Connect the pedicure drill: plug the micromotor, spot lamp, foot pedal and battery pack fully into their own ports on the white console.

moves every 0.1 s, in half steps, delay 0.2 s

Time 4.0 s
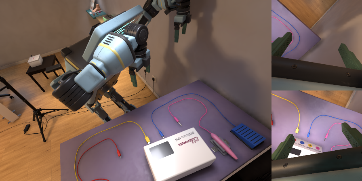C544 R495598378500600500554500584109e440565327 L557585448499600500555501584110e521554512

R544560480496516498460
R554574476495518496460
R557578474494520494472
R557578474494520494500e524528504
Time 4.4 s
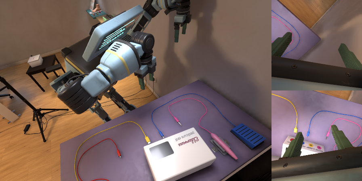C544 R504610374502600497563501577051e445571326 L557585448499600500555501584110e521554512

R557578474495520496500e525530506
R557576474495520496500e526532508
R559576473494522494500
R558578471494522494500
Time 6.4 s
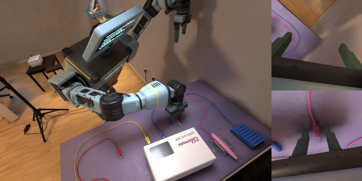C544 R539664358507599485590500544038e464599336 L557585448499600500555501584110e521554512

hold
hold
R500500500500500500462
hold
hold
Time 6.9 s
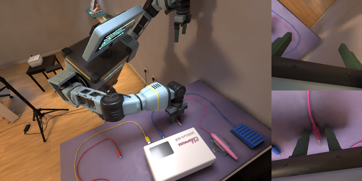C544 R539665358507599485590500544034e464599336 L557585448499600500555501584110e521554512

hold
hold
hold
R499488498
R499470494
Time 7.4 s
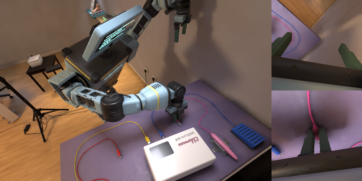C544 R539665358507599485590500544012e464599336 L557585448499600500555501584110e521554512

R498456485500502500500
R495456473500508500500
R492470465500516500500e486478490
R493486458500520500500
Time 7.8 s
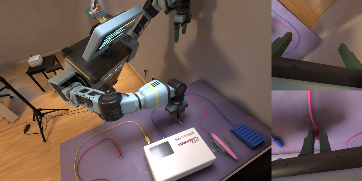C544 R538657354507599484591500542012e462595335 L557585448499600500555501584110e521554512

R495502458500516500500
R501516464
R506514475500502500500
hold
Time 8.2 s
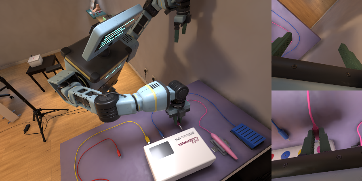C544 R537657346505599484595500532012e461595333 L557585448499600500555501584110e521553512

R502500499
hold
hold
R501500494506500501500
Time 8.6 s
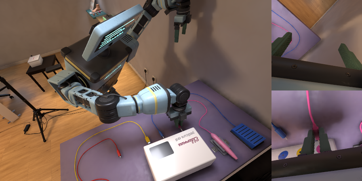C544 R538658345505599484595500531012e461595333 L557585448499600500555501584110e521553512

R504498491508500502500
R504500491507502503500
R504500491
R504500491500500500500
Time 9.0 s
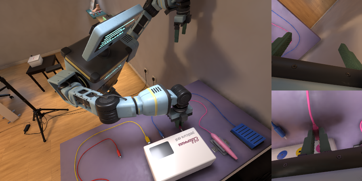C544 R539657343504599488595500531012e461597333 L557585448499600500555501584110e521553512

R503500489
R504500483
R508500479
R508502474
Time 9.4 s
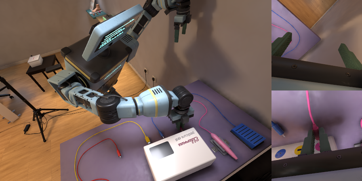C544 R539657341504599488595500531012e461597333 L557585448499600500555501584110e521553512

R509502476
R509502469
R510502466
R507500470
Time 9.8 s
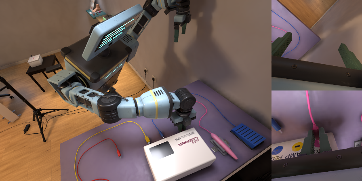C544 R541657337503599489595500532013e462598334 L557585448499600500555501584110e521553512

hold
R501500486
R498500492
R496500493
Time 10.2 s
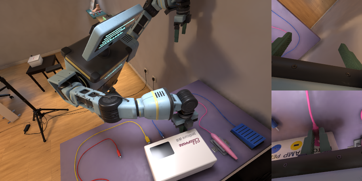C544 R542658336504599489595500531013e463599334 L557585448499600500555501584110e521553512

hold
hold
R503500479
R509502469498504501500
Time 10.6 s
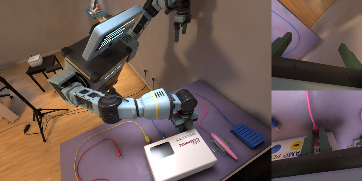C544 R542658336505599488595499532013e462598334 L557585448499600500555501584110e521553512

R511502468
R505502474
hold
hold
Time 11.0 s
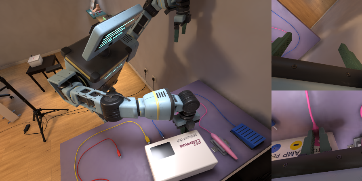C544 R543658334503599490595500530013e464600336 L557585448499600500555501584110e521553512

R497500488
R494500494
R495500496
hold
hold
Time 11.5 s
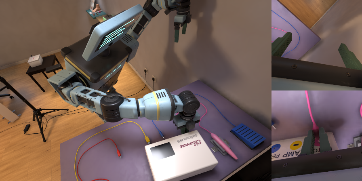C544 R543658334504599489596499530013e464599336 L557585448499600500555501584110e521553512

R503500482498504501500
R507500470498508501500
R509502466
R505502471
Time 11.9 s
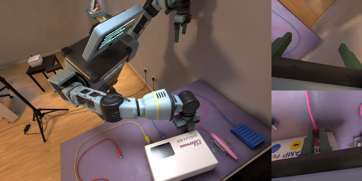C544 R544658334504599489596500529013e464600337 L557585448499600500555501584110e521553512

hold
hold
R498500489
R495500496
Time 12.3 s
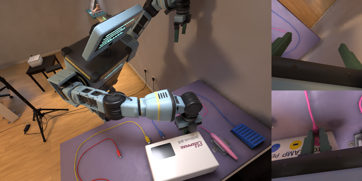C544 R545658332503599490597499526013e466601339 L557585448499600500555501584110e521553512

R494500499
hold
hold
R493500497498498501515
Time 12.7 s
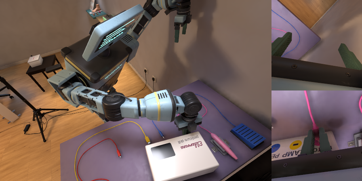C544 R545658332504599489597499526013e465600338 L557585448499600500555501584110e521553512

hold
hold
R500500500498500501500
R503502501
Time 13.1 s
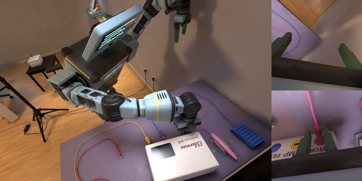C544 R544658332504599488596499526028e464600337 L557585448499600500555501584110e521553512

R505510504501504502500
R505518504501508502500
R504514502
hold
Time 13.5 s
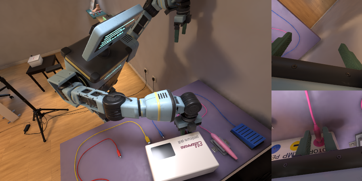C544 R545660332502599488597500523028e466602339 L557585448499600500555501584110e521553512

hold
hold
R500500500500500500472
hold
hold
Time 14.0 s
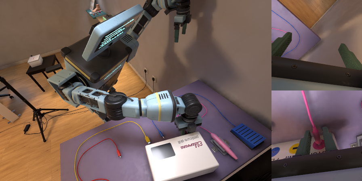C544 R545660332502599488597500523021e466602340 L557585448499600500555501584110e521553512

hold
R501500497
R501500494
R504500491
R503500486
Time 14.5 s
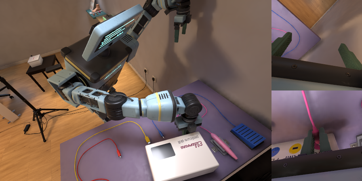C544 R545660332502599488597501523013e467602340 L557585448499600500555501584110e521553512

R504502483499500498500
R505502481
R505502481
R504502483
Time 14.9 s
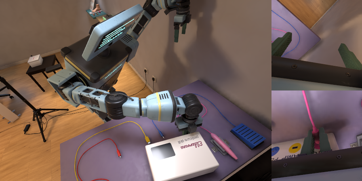C544 R545660332502599489597500522013e467603341 L557585448499600500555501584110e521553512

R503502486
hold
hold
R500502496
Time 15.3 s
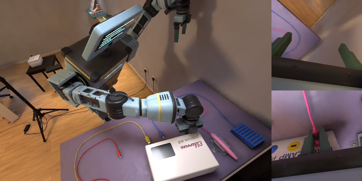C544 R546660330502599489597500522013e467603342 L557585448499600500555501584110e521553512

R498502501
hold
R499500503
hold
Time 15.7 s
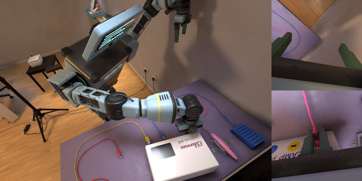C544 R546660330503599488597500523013e467603340 L557585448499600500555501584110e521553512

hold
R498500501500500500530
hold
hold
R500500500
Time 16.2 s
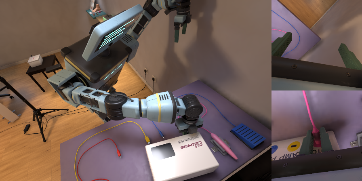C544 R545660330503599488597500523031e467603340 L557585448499600500555501584110e521553512

hold
hold
R501488502
R500464504
R487450506500498500500
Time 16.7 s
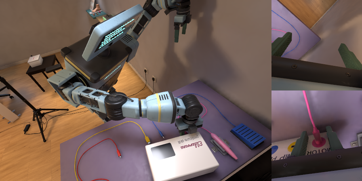C544 R545660330503599488597500523043e467603340 L557585448499600500555501584110e521553512

R463452504500496500500
R442466501497492499500
R425486500497490499500
R416500500497490499500e423472425
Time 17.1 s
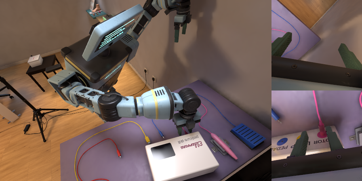C544 R539650331504599487597500526043e459595331 L557585448499600500555501584110e521553512

R407504499497488499500
R403504499498488501500
R403502499500488500500
R405506498498488501500
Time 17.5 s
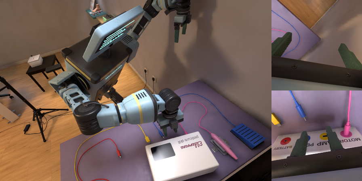C544 R519650331506599485594500534043e442590316 L557585448499600500555501584110e521554512

R409516497498488501500
R420524500498492501500
R442530501500496500500
R462528500e474506488
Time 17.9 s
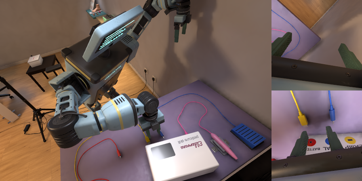C544 R500653331507598484591500541043e426590306 L557585448499600500555501584110e521554512

R481516500
R496504500
hold
hold
